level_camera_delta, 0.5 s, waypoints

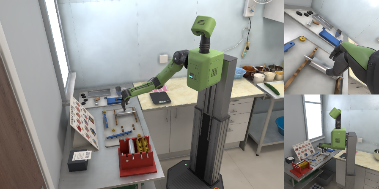R -190 1057 1660, -1 100 5, -20 -5 98, 41, tips 15 19 124, 23 75 126, 6 75 125, -10 40 66. Base. Camera 1973, -2 49 87, 100 3 0

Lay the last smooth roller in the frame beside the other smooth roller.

R501549499494500499501t500500500i500500500m500501500r500500500 B500500500
